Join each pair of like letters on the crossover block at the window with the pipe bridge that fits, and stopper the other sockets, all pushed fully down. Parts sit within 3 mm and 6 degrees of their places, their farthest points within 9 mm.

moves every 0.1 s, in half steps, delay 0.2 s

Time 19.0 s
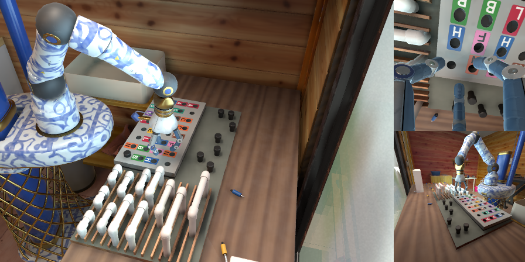C541 R480704466493600501558503581049t500467646i528516646m472516647e424590450

R607510484499500492500
R601518484497500492500
R589526487497500492500
R560530491
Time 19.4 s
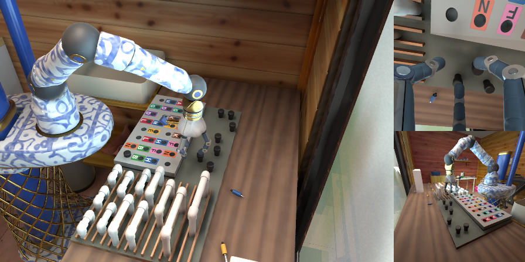C541 R504705463496600501558501581049t500468647i528516646m472516647e437601448

R532528496
R512518497
hold
hold
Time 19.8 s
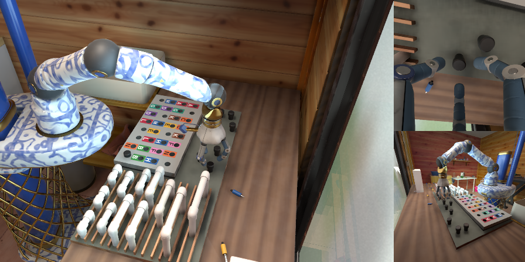C541 R517711460499600500559501581049t500468647i528516646m471516647e446611449

R500498500500500498500
hold
R500502500t500503500i498499500m503499500
R500514500t500508500i493496500m507496500e503512492
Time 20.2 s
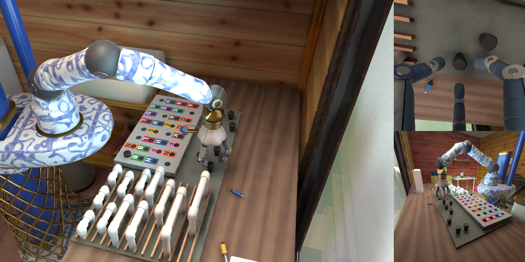C541 R518711460500600500558500581049t500468647i528516646m471516647e446611449

R500526500t500512500i490494500m511494500
R500528500t500512500i490494500m511494500
R500524502t500510500i490494500m510494500
R500514500t500508497i490494496m511494495
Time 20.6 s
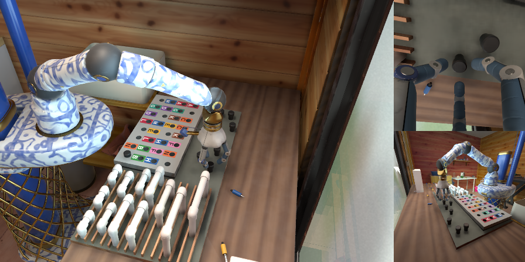C541 R518714460500600500558500581037t500475647i523513647m477513647e447613448

Rt500519490i476486485m524486485
R500502500t500529481i465480471m534480471
Rt500530480i464480469m535480470
Ri464479469
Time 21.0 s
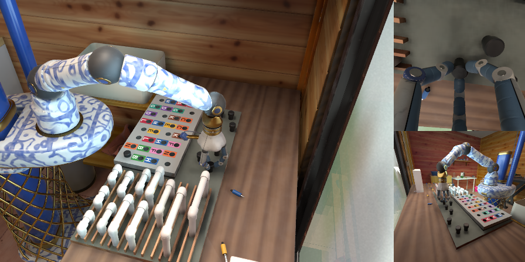C541 R518718460500600500558500581020t500482646i517509646m485509646e448615448

Rm535480470
hold
hold
R490480501
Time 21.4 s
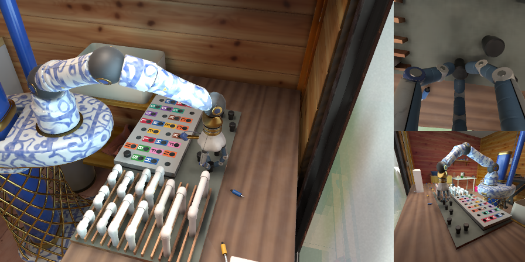C541 R518718460500600500558500581019t500484645i516510646m485509645e448615448

R476458500
R444448502
R416452503
R400462504
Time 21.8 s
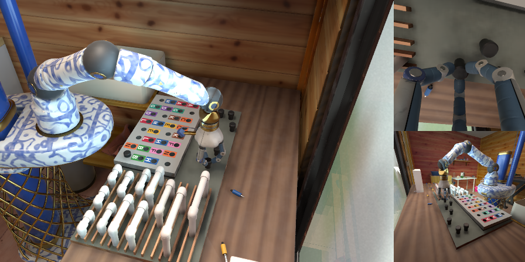C541 R514712460501600500558500581019t500484645i516510646m485509645e445611448

R394476502
R398492504e434448499
R408504503e446462500
R436514501e468480500
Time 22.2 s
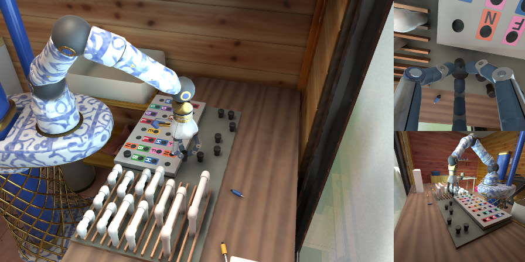C541 R493705461501600499558500581019t500484645i516510646m485509645e430595448

R464520503
R484514501
hold
hold
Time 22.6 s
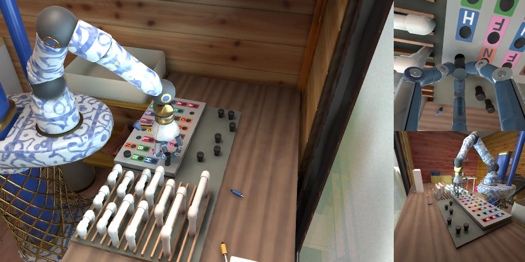C541 R481708462501600500559500581019t500484645i516510646m485509645e423590448

hold
R502508500
R502514502
R502516502
